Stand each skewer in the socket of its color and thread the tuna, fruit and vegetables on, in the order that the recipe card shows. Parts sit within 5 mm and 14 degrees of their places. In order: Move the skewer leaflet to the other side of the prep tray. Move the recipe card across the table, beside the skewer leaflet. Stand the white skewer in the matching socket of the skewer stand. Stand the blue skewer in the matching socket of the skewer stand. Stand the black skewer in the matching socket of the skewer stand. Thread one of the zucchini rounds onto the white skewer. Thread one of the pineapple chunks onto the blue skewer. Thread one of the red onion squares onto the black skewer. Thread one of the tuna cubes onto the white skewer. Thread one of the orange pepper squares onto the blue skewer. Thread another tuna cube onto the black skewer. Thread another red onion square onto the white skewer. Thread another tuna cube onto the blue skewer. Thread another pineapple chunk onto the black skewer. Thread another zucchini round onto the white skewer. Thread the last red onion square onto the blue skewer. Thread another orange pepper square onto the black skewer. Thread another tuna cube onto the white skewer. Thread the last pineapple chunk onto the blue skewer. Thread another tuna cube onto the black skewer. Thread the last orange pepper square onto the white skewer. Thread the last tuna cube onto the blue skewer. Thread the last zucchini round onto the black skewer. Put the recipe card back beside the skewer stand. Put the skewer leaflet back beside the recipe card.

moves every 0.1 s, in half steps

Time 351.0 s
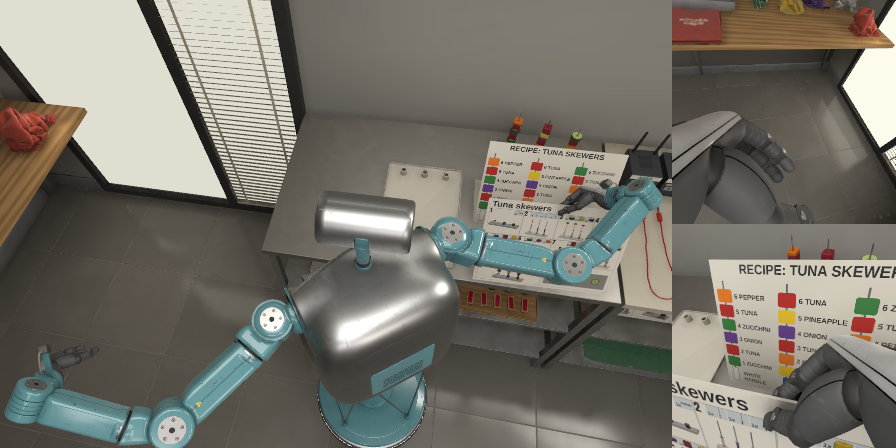C558 R652799435428567483519542589000t516539624i521550626m504550624e631772377 L332776331542567561589458485036t515479625i521428626m504428625e397767287

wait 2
Rt503520492i498487494m501495497
Rt501500500i500499500m500499500
Rt500499500i501501500m500501500
Rt501499500i501501500m500501500
Rt500499500i500502500m500502500
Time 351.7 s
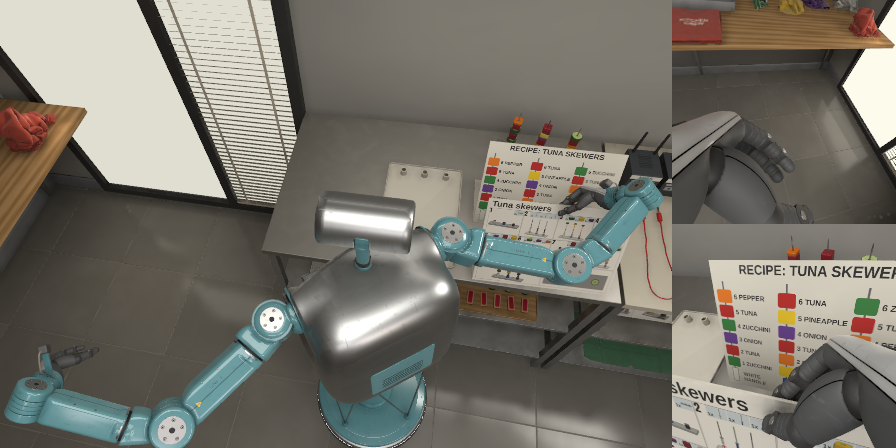C558 R652799435428568483519542589001t515536624i521552626m504552625e631772377 L332776331542567561589458485036t515479625i521428626m504428625e397767287

Rt500498500i500502500m500503500
Rt500492500i501514501m500510500
Rt500488500i500518499m500515500
Rt500486500i500518499m500516500
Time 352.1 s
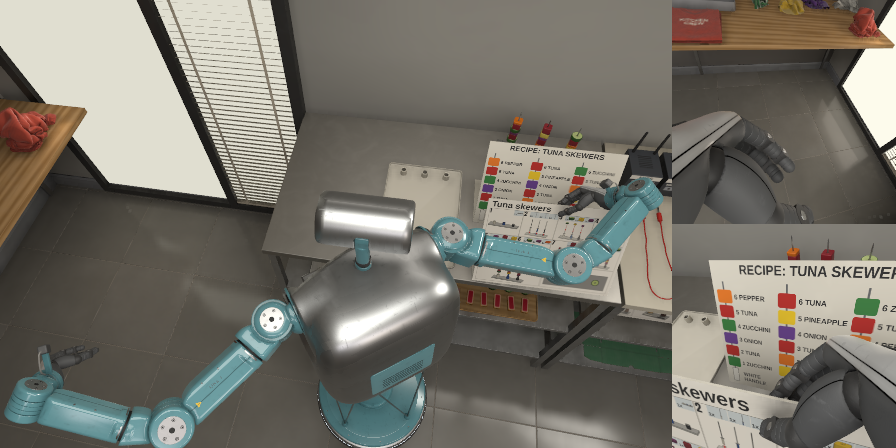C558 R652798435428567483519542589013t515532624i521560627m504559625e631772377 L332776331542567561589458485036t515479625i521428626m504428625e397767287

Rt500491500i500509499
Rt500496500i500503500
hold
hold
hold
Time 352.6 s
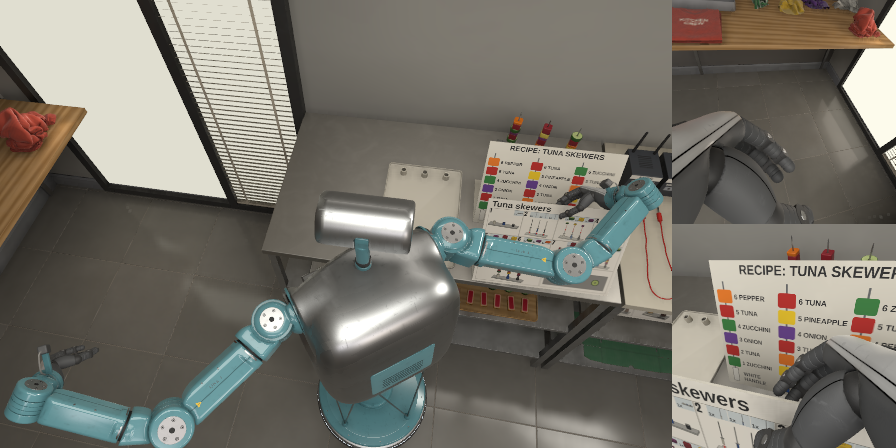C558 R652798435428567483519542589037t515521624i521573626m504572625e631772377 L332776331542567561589458485036t515479625i521428626m504428625e397767287

R500496502
R501490506
R503478514
R504462522e508464519
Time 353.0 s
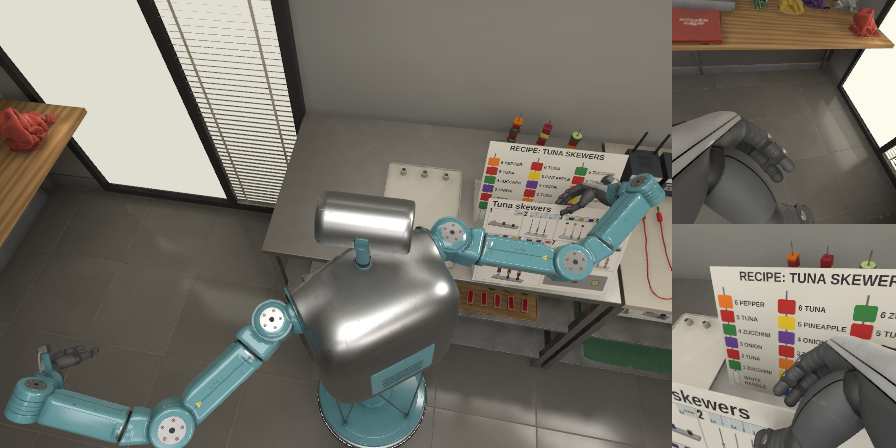C558 R653795437428567483519542589037t515521624i521573626m504572625e631771378 L332776331542567561589458485036t515479625i521428626m504428625e397767287

R508454533502498498500e510452531
R514456544505496495500
R523470559511492492500
R530484574518488486500
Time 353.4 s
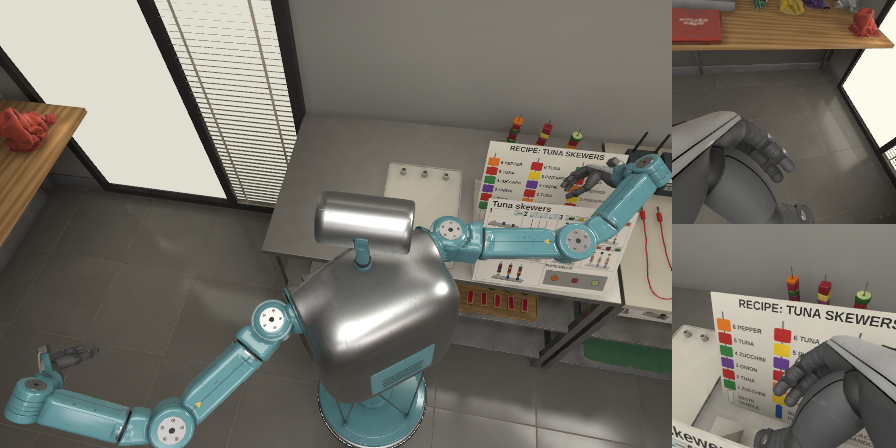C558 R656788446431571484518538591037t515521624i521573626m504572625e633762388 L332776331542567561589458485036t515479625i521428626m504428625e397767287

R518496576523484481500
R492500567525484479500
R461500550524484477500
R431502533525484479500
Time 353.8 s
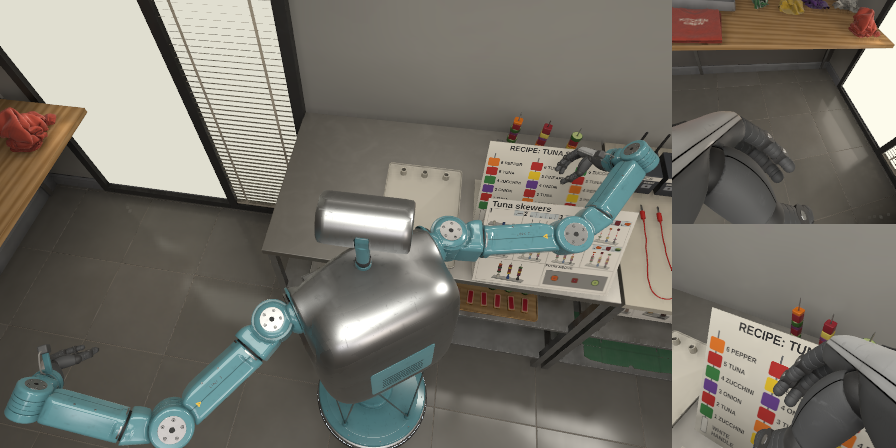C558 R655788460444582489510520597036t515521624i521573626m504572625e633764394 L332776331542567561589458485036t515479625i521428626m504428625e397767287

R413504524525484481500
R408504521523484483500e492544449
R422504517520486486500e493538465
R445504512515492491500e492526481
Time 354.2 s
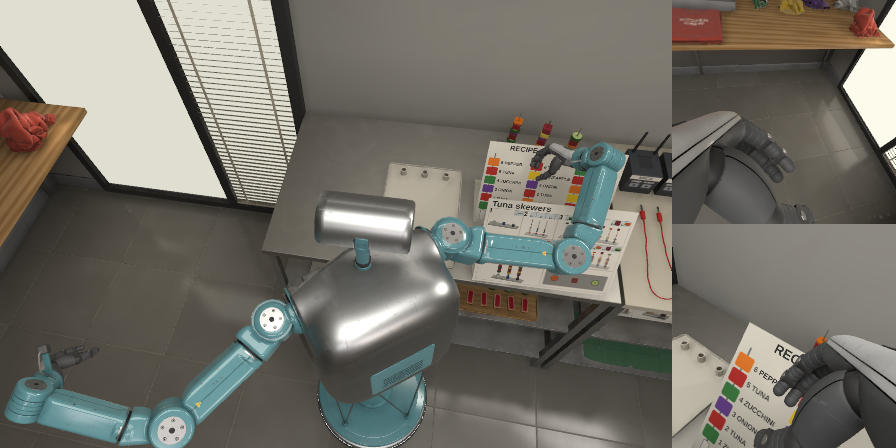C558 R638789465456590497501504600036t515521624i521573626m504572625e632772383 L332776331542567561589458485036t515479625i521428626m504428625e397767287

R469502506507496495500
hold
hold
hold
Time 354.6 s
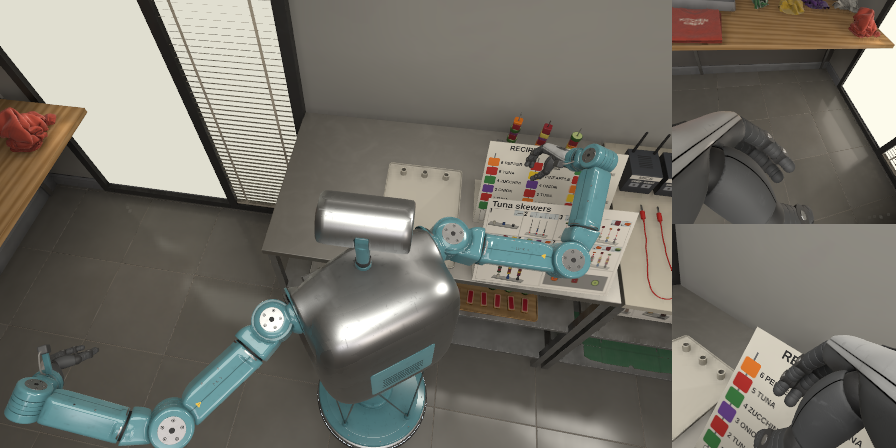C558 R634789466458591499499500600036t515521624i521573626m504572625e632773382 L332776331542567561589458485036t515479625i521428626m504428625e397766287

hold
hold
hold
hold
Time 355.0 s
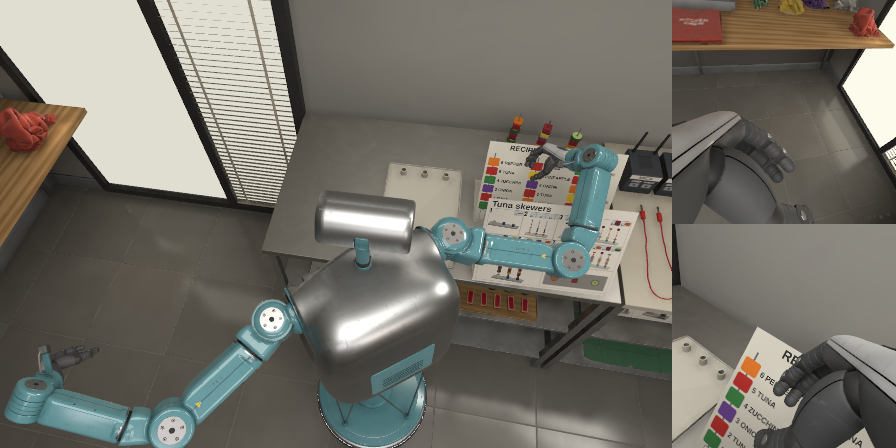C558 R634789466458591499499500600036t515521624i521573626m504572625e632773382 L332776331542567561589458485036t515479625i521428626m504428625e397766287

hold
hold
hold
hold
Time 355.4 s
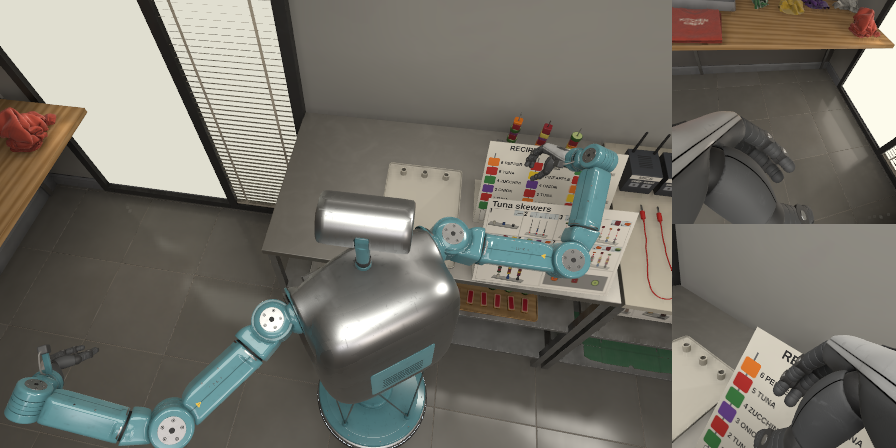C558 R634789466458591499499500600036t515521624i521573626m504572625e632773382 L332776331542567561589458485036t515479625i521428626m504428625e397766287

done
